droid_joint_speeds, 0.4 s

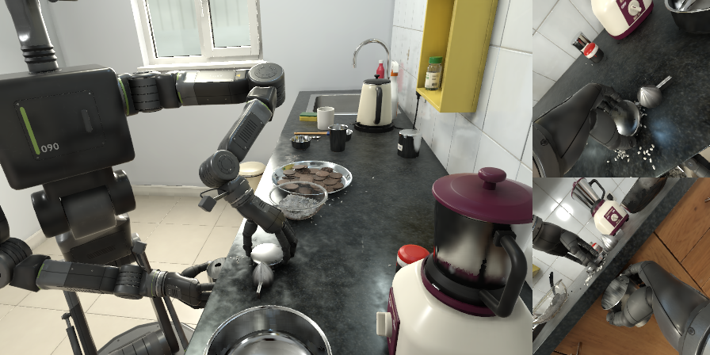R joints 11 1 -57 75 -137 -8 -126, 364 220 854, 3 100 -9, 100 -3 0, 68, tips 15 6 124, 21 88 125, 4 89 125, -12 89 121, -28 89 109. L joints 92 54 -117 115 -138 77 -68, 453 295 927, 0 -1 -100, -80 -60 1, 72, tips 14 -2 124, 22 -89 125, 4 -89 125, -13 -82 121, -28 -84 109. Torso joints 369. Camera 980 -40 1410, -76 50 -42, 57 82 -6

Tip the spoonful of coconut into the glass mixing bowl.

[0.00, 0.00, 0.00, 0.00, 0.00, 0.00, 0.00, 0.45, 0.000, 0.000, 0.000, 0.000, 0.000, 0.000, 0.000, 0.000, 0.000, 0.000, 0.000, 0.000, 0.000, 0.000, 0.000, -0.04, -0.09, 0.02, 0.18, -0.03, 0.19, 0.20, 0.41, 0.000, 0.000, 0.000, 0.000, 0.000, 0.000, 0.000, 0.000, 0.000, 0.000, 0.000, 0.000, 0.000, 0.000, 0.000, 0.000]
